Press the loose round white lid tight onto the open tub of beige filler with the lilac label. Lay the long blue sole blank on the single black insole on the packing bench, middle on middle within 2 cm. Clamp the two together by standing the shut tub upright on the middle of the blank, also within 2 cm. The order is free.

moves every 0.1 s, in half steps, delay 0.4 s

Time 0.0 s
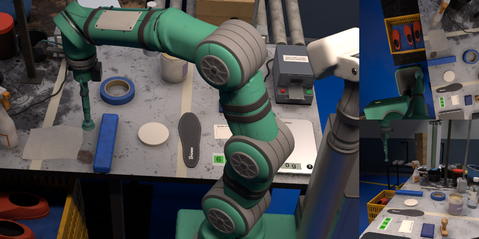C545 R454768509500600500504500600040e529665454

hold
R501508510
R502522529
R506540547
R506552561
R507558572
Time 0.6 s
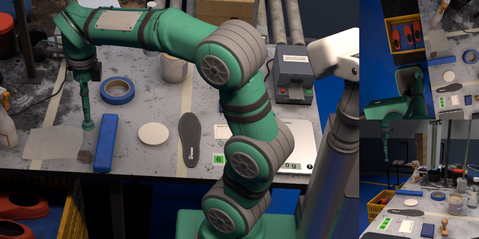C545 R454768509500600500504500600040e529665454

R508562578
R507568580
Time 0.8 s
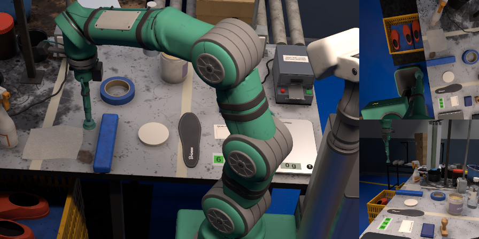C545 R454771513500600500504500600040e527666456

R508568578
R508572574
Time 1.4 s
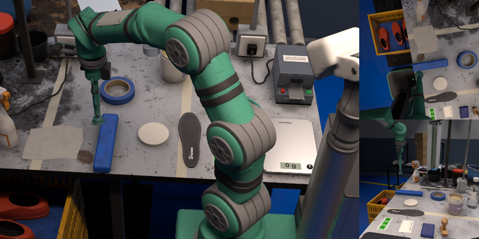C545 R456793537500600499504501600040e515673473

R501562520
R501542510
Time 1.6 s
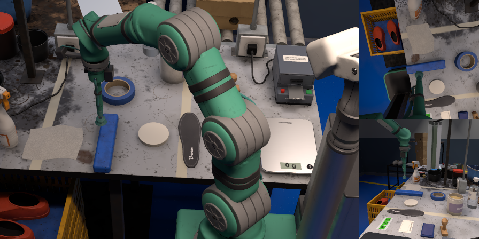C545 R457802545500600499504501600040e511677480

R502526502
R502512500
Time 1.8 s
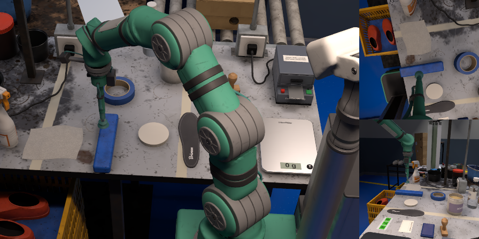C545 R457811550500600499504501600040e508681486

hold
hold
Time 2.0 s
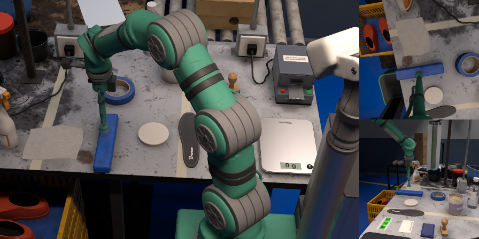C545 R457817552500600499504501600040e506685490

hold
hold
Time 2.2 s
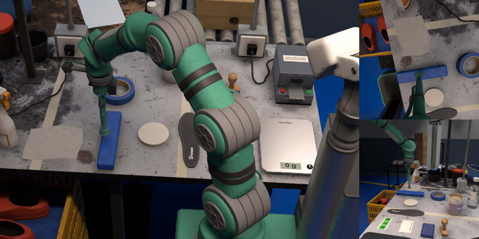C545 R457820552500600500505500600040e505686491

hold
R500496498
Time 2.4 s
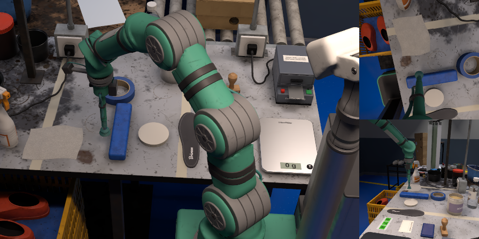C545 R457820552500600500504500600040e505686491

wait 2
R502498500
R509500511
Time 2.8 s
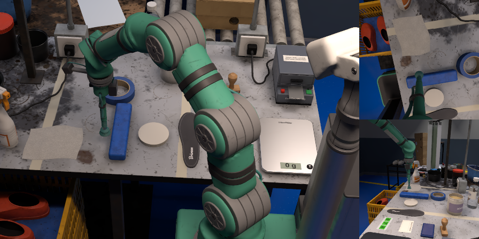C545 R457820552500600500504500600040e505686491

R519504523
R533508537
R541510544500500500460
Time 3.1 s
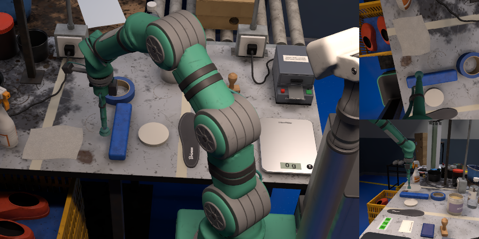C545 R457820552500600500504500600040e505686491

R537516541
R526520532
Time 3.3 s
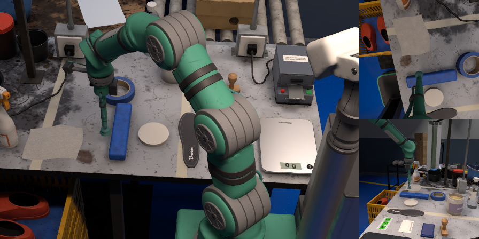C545 R458820553500600500504500600040e505686491

R514520516
R505514505
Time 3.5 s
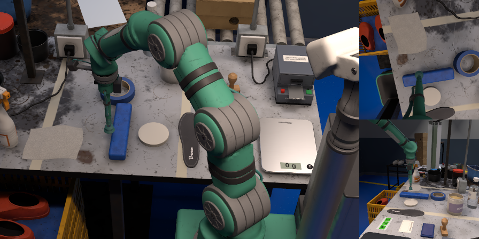C545 R461821557500600500504500600040e506687494

R500508498
R498506498
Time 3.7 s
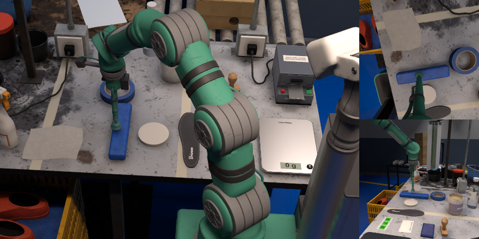C545 R466822562500600499504501600040e508689497

R498504500
hold
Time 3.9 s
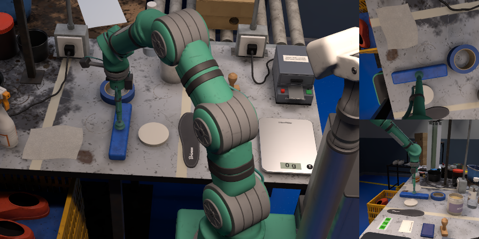C545 R467825564500600499504501600000e508690499

hold
hold
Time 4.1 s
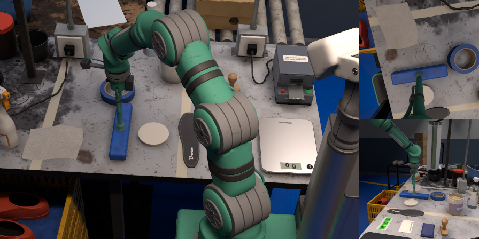C545 R468826564500600500504500600000e507691499

hold
hold
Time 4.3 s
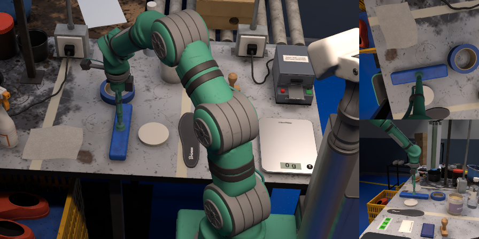C545 R468826564500600500504500600000e507691499

R498502502
hold
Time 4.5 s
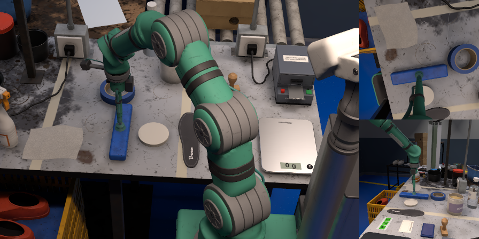C545 R468826564500600500504500600000e507691499

hold
R499484496500498500500
R502466488
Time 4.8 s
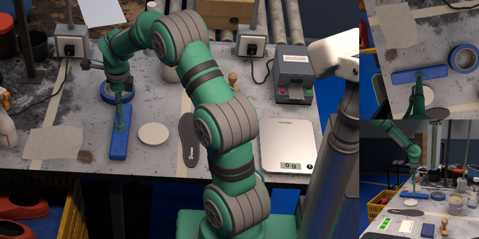C545 R468826564500600500504500600000e507691499

R517446482
R537440477498498498500
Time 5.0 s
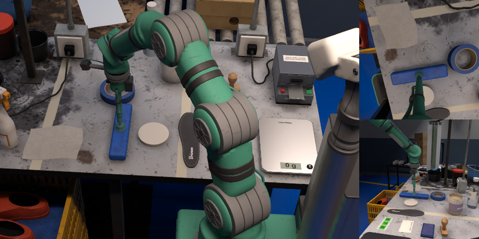C545 R467826564500600500504500600000e507691499

R565450480
R589470486498498500500
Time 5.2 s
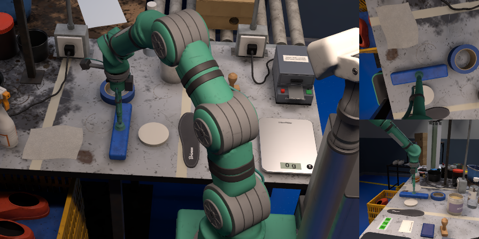C545 R467824563500600500504500600000e508690499

R602486491498498500500
R606492494500496498500
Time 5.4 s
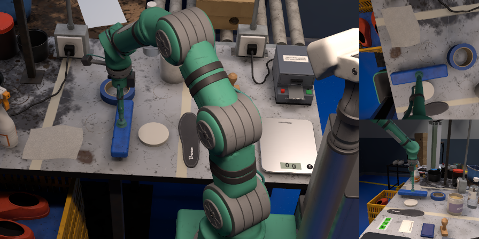C545 R470818561499600501503499600000e510687495

R606496494
R604500494
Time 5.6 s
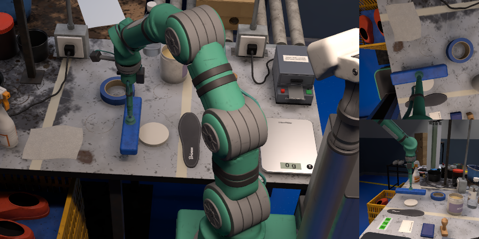C545 R478813559500600500502500600000e515682491

R597512501498498498500
R586524507498496498500
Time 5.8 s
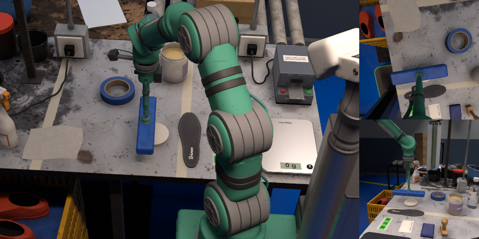C545 R490812558499600500501500600000e521679488

R560536516
R534540519
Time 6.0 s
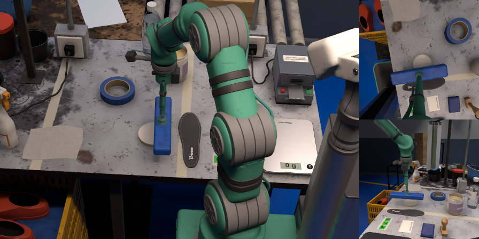C545 R502812557499600500500500600000e526677485

R514532516
R505518511
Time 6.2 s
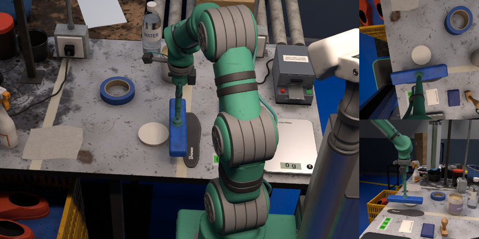C545 R512814557499600500499500600000e530676485

R501508504
R500502502
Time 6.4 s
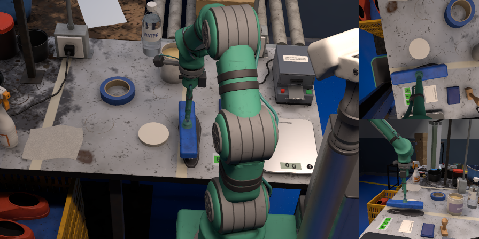C545 R518818559499600499499501600000e532678488

hold
hold
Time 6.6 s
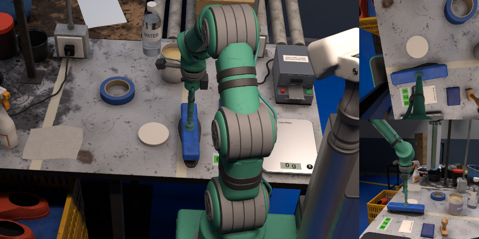C545 R519821561500600499499501600000e532680491

R498508502
R498516502
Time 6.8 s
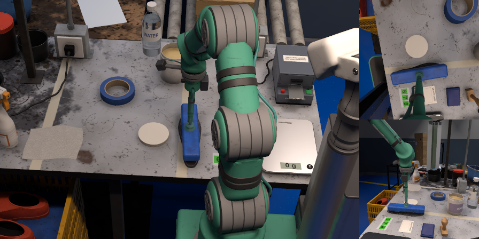C545 R520822561500600500499500600000e532680492

R498516500
R500508500
R500504500
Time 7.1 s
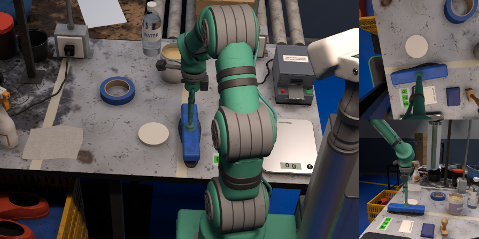C545 R520822561500600500499500600000e532680492

hold
hold
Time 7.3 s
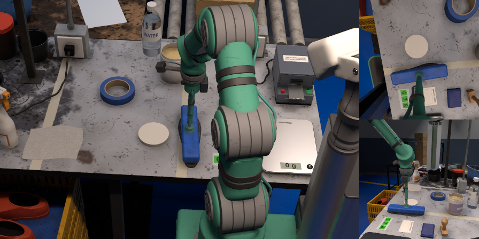C545 R520824561500600500499500600000e532681493

R500500502500498500530
R500496502
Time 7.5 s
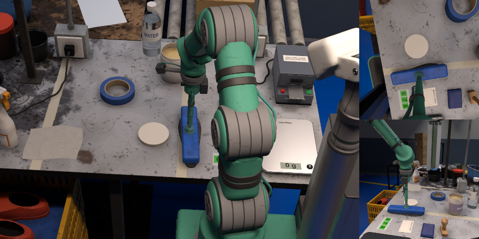C545 R520825561500600500499500600000e532682493

R498492502
R498486500
R494480499
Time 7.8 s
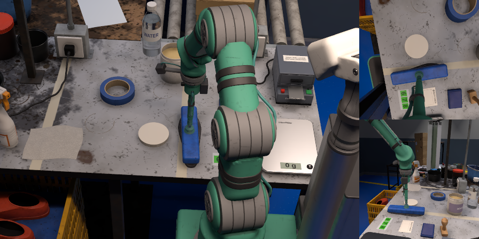C545 R520825561500600500499500600000e532682493

R486476500
R467476502502502500500
